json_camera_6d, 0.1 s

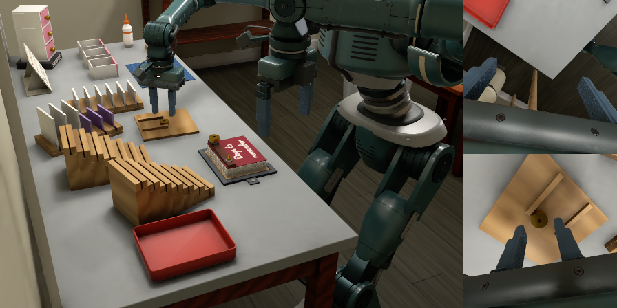R -181 -118 1413, -1 86 52, -95 -16 26, 38. L 97 -64 949, 0 87 50, 67 -37 64, 110. Base. Camera 1464, 0 -86 -51
{"right": {"position": [-0.181, -0.118, 1.413], "rotation": [-0.301, 0.490, -0.818, -0.954, -0.160, 0.255], "gripper": 0.038}, "left": {"position": [0.097, -0.064, 0.949], "rotation": [-0.741, -0.335, 0.582, 0.671, -0.368, 0.643], "gripper": 0.110}, "base": [0.000, 0.000, 0.000]}

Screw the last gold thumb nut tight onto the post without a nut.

{"right": {"position": [-0.181, -0.117, 1.413], "rotation": [-0.301, 0.490, -0.818, -0.954, -0.160, 0.255], "gripper": 0.038}, "left": {"position": [0.097, -0.064, 0.949], "rotation": [-0.741, -0.335, 0.582, 0.671, -0.368, 0.643], "gripper": 0.110}, "base": [0.000, 0.000, 0.000]}
